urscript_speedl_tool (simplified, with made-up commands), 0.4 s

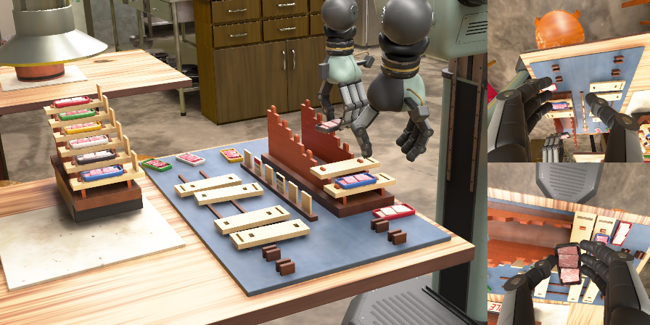R 192 433 1398, 0 100 0, 60 0 -80, 36, tips 0 -28 145, 23 26 146, 0 26 146, -23 26 146. L 227 383 1057, -5 97 25, -98 0 -17, 53, tips 0 36 144, 23 -34 146, 0 -34 146, -23 -34 146. Base. Camera 616, -2 35 94, 100 5 0

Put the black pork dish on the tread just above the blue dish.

right: speedl(in_tool([-0.004, 0.065, 0.140, 0.00, 0.00, 0.49]), a=5)
right: rq_move(212)
right: set_thumb([0.000, 0.000, 0.000])
right: set_index([0.000, 0.000, 0.000])
right: set_middle([0.000, 0.000, 0.000])
right: set_ring([0.000, 0.000, 0.000])
left: speedl(in_tool([0.000, 0.000, 0.000, 0.00, 0.00, 0.00]), a=5)
left: rq_move(148)
left: set_thumb([0.000, 0.000, 0.000])
left: set_index([0.000, 0.000, 0.000])
left: set_middle([0.000, 0.000, 0.000])
left: set_ring([0.000, 0.000, 0.000])
set_base([0.000, 0.000, 0.000])
